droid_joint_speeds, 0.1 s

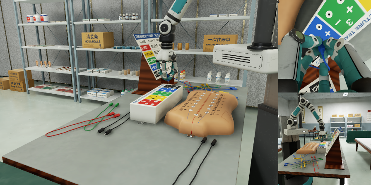R joints -44 30 117 0 33 14, 394 321 149, 0 0 -100, 87 50 0, 6, tips 0 -22 142, 8 -5 146, 5 4 145, -4 2 144, -10 -5 146. Torso joints 767. Base. Camera -656 827 395, 91 -31 -27, -32 -95 -1

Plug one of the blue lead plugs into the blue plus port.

[-0.02, 0.06, -0.01, 0.00, -0.05, 0.02, 0.83, 0.000, 0.000, 0.000, 0.000, 0.000, 0.000, 0.000, 0.000, 0.000, 0.000, 0.000, 0.000, 0.000, 0.000, 0.000, 0.000, 0.000, 0.000, 0.00]
